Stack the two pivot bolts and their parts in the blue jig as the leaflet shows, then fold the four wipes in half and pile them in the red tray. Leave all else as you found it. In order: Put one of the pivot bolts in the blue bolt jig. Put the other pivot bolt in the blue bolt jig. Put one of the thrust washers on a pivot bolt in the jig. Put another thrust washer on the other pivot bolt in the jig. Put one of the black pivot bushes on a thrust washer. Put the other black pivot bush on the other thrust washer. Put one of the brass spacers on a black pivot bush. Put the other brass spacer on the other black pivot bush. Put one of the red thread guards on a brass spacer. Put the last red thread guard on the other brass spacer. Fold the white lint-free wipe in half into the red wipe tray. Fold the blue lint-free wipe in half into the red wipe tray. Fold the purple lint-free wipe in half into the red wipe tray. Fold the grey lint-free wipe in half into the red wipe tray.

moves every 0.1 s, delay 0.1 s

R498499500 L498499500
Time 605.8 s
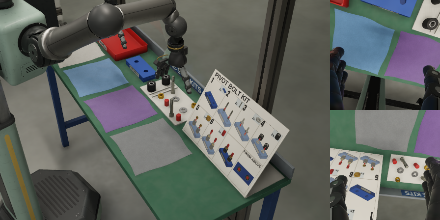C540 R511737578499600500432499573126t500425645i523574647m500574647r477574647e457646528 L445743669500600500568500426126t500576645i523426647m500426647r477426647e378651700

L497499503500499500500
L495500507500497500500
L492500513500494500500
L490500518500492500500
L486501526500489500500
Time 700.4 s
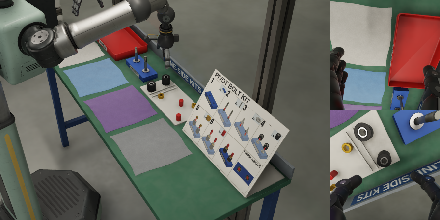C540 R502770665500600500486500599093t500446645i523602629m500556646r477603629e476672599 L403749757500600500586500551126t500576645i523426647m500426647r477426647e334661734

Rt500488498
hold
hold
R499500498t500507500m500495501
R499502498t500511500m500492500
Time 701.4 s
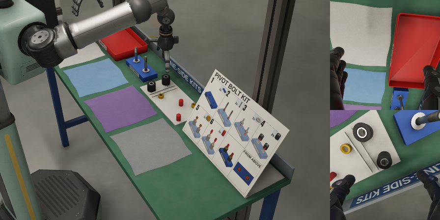C540 R502773665500600500486500599102t500440646i523602629m500560647r477603629e477674599 L403749757500600500586500551126t500576645i523426647m500426647r477426647e334661734

R499509498t500506500m500489500
R499509498t500507499m500489500
R500510499t500507499m500489500
R500510499t500508500m500489500e501513504
R499510499t500508500m500495500e502515502
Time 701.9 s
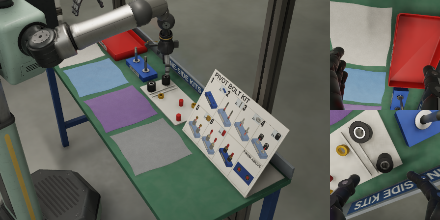C540 R502779665500600500486500599077t500448645i523602629m500543647r477603629e477677599 L403749757500600500586500551126t500576645i523426647m500426647r477426647e334661734

R500509498t500509500m500495500
R500509498t500509500
R499509498t500509500
R499510498t500501500i500499501m500494499r500499501
R499510499t500500499i500501500m500499500r500500501
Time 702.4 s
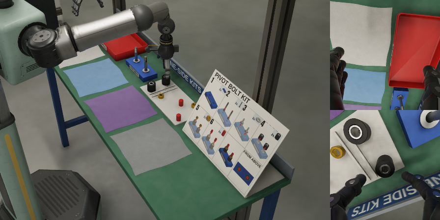C540 R503784665500600500486500599058t500460645i523602629m500535647r477603629e478682600 L403749757500600500586500551126t500576645i523426647m500426647r477426647e334661734

R500509499t500503500m500501500
R499509499500500499500
R499509499t500503500
R499509499r500501499
R499509499
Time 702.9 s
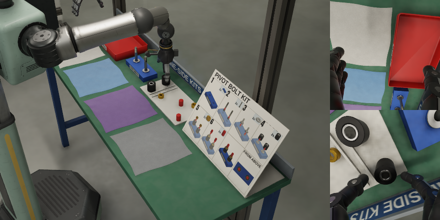C540 R503790665500600500486500599054t500463645i523602630m500534647r477601630e478685601 L403749757500600500586500551126t500576645i523426647m500426647r477426647e334661734

R499508499
R499506499
R500504499
R500502499
hold
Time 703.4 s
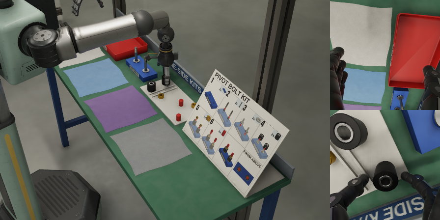C540 R503794665500600500486500599054t500463645i523601630m500535647r477601630e478688601 L403749757500600500586500551126t500576645i523426647m500426647r477426647e334661734

hold
Rt500502500i500501499m500498500
Rt500505500m500495500
hold
Rt500505500m500495500
Rt500505500m500495500
Rt500505500m500495500
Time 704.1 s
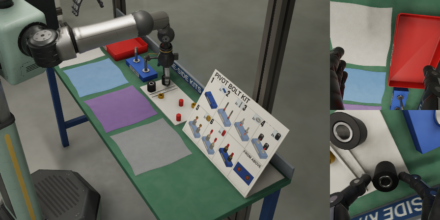C540 R503794665500600500486500599045t500467645i523601631m500530647r477601630e478688601 L403749757500600500586500551126t500576645i523426647m500426647r477426647e334661734

Rt500505500m500499500
Rt500505500
Rt500502499m500495499r500501499
Rt500506498i500499500m500487497r500499501
Rt500511497i500496503m500480494r500496503
Rt500513496i500494505m500479493r500493506
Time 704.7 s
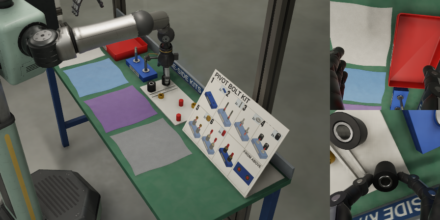C540 R503794665500600500486500599038t500472645i523601631m500528647r477601631e478688601 L403749757500600500586500551126t500576645i523426647m500426647r477426647e334661734

Rt500514496i500495504r500493505
Ri500496503r500494505
Rr500493505
R499499499i500497502r500493504
Rr500496503
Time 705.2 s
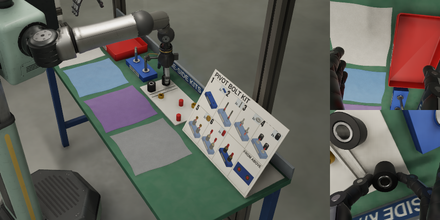C540 R503795665500600500486500599035t500473645i523591639m500525646r477592638e478688601 L403749757500600500586500551126t500576645i523426647m500426647r477426647e334661734

Rr500497502
R499495499i500499501r500497502
R499491499r500499500
R499485499
R499479499r500499500
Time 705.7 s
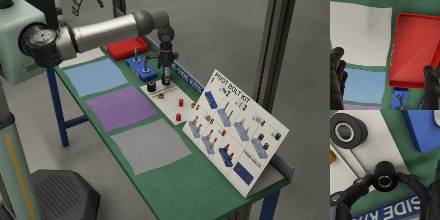C540 R503793665500600500486500599035t500473645i523589640m500525646r477585642e478687601 L403749757500600500586500551126t500576645i523426647m500426647r477426647e334661734

R499472499i500501499r500496502
R499466499e497481500
R499464499500501500500r500496502e496479501
R498464499500503500500
R498465500500507501500
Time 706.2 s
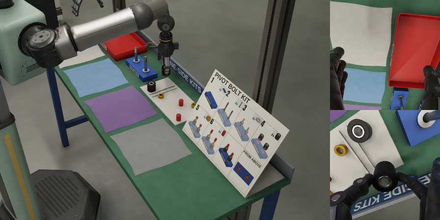C540 R503778665501600500486500599035t500473645i523585643m500525646r477582644e478678598 L403749757500600500586500551126t500576645i523426647m500426647r477426647e334661734

R497466502500511501500r500497501
R492470507499513500500
R486474513499513500500
R480482519500513500500e488487519
R477491523500513500500e487491523
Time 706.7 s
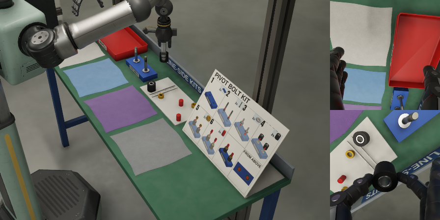C540 R500762668500600500506500600035t500473645i523584643m500525646r477578645e476671600 L403749757500600500586500551126t500576645i523426647m500426647r477426647e334661733

R476496524500513500500e488500525
R476499524500513500500e489505525
R477501524500512500500e486501525
R477500524501512500500e485499525
R476500524501513500500
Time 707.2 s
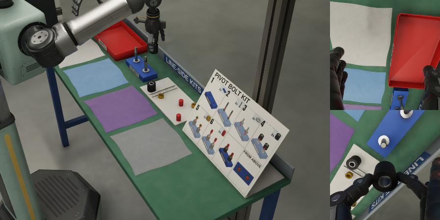C540 R487760681500600499530500595035t500473645i523584643m500525646r477578645e469669611 L403749757500600500586500551126t500576645i523426647m500426647r477426647e334661734

R476499524500513500500
R477500523500513500500e482506527
R477500524501512500500e480502526
R481499520501510500500e482502522
R484499514500508500500e485505518
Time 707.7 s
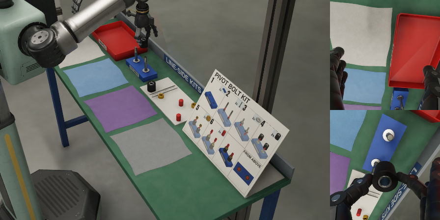C540 R475760695500600500552500585035t500473645i523584643m500525646r477578645e461670623 L403749757500600500586500551126t500576645i523426647m500426647r477426647e334661733

R489500509500506500500e489506514
R493500505501504500500
R497499501
R499499499
R500499498500500500500
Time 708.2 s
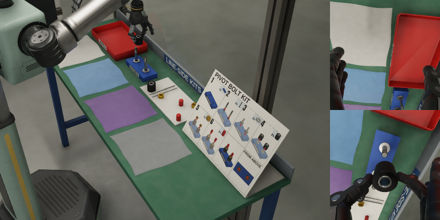C540 R470761701500600500560500580035t500473645i523584643m500525646r477578645e457671628 L403749757500600500586500551126t500576645i523426647m500426647r477426647e334661734

hold
R499499498
R499499499
R498500499
R497502500
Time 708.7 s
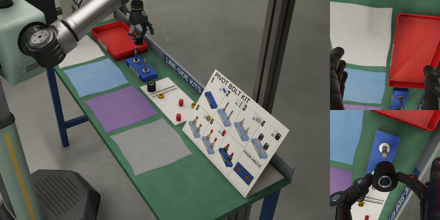C540 R469761701500600500560500580035t500473645i523584643m500525646r477578645e456671629 L403749757500600500586500551126t500576645i523426647m500426647r477426647e334661734

R495503501
R494505503
R493506504
R493507503
R494508502500500501500
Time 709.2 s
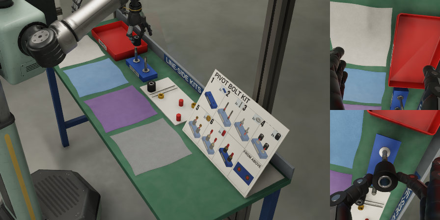C540 R467763703500600500560500580035t500473645i523584643m500525646r477578645e455673631 L403749757500600500586500551126t500576645i523426647m500426647r477426647e334661734

R496508501
R498506499
R499504498
R500502498
R500500498
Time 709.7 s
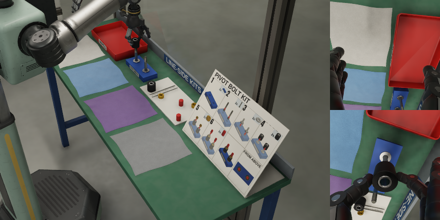C540 R465767705499600500560501580035t500473645i523584643m500525646r477578645e454676632 L403749757500600500586500551126t500576645i523426647m500426647r477426647e334661734

hold
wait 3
R500499497
hold
R500499497
hold
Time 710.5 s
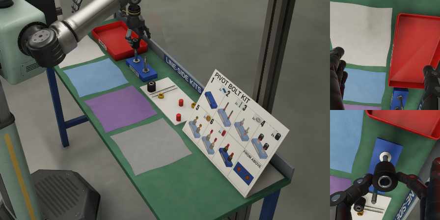C540 R465768705499600500560500580035t500473645i523584643m500525646r477578645e455676632 L403749757500600500586500551126t500576645i523426647m500426647r477426647e334661734

hold
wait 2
R499500499
R499501499
R499502499
R500503498
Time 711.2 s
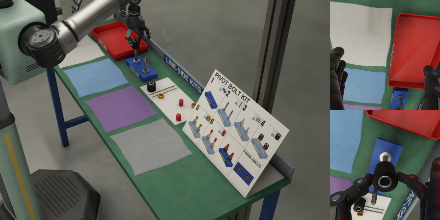C540 R465768705499600500560500580035t500473645i523584643m500525646r477578645e454676632 L403749757500600500586500551126t500576645i523426647m500426647r477426647e334661734

R500504498
R500505497
R500505498
R500504498
R499504498
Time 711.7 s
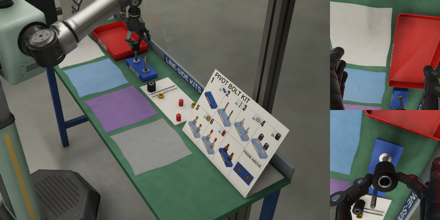C540 R465771705499600500560501580035t500473645i523584643m500525646r477578645e455678633 L403749757500600500586500551126t500576645i523426647m500426647r477426647e334661734

R499504498
R500504498
R500504498
R499504498
R499504498
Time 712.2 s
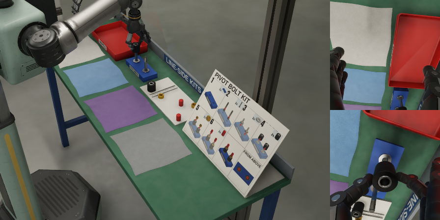C540 R465774705499600500560500580035t500473645i523584643m500525646r477578645e455680633 L403749757500600500586500551126t500576645i523426647m500426647r477426647e334661734

R499504498
R500505498
R500504498
R500504498
R500504498
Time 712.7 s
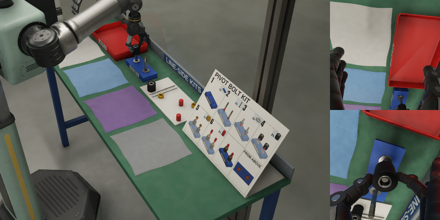C540 R465777705499600500560501580035t500473645i523584643m500525646r477578645e455682633 L403749757500600500586500551126t500576645i523426647m500426647r477426647e334661734

R500505498
R499505498
R499504497
R499504497
R500504498
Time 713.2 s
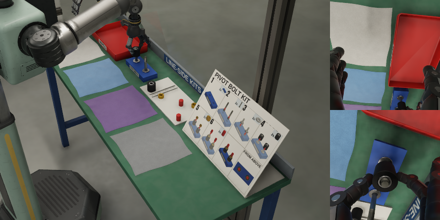C540 R465780705499600500560500580035t500473645i523584643m500525646r477578645e455684634 L403749757500600500586500551126t500576645i523426647m500426647r477426647e334661734

R500504498
R499504498
R499505498
R500505498
R500504498
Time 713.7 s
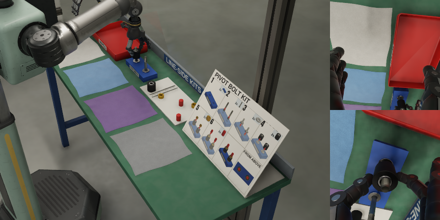C540 R465783705499600500560501580035t500473645i523584643m500525646r477578645e455686634 L403749757500600500586500551126t500576645i523426647m500426647r477426647e334661734

R500504498
R500504498
R499504498e495502504
R499504498
R499504498
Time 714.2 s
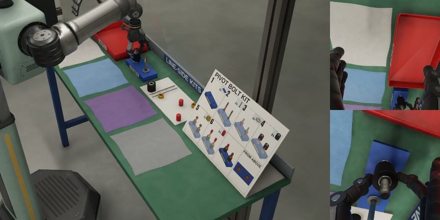C540 R465786705499600500560501580035t500473645i523584643m500525646r477578645e455687635 L403749757500600500586500551126t500576645i523426647m500426647r477426647e334661734

R500504498
R500504498
R500502498
R500499498
hold
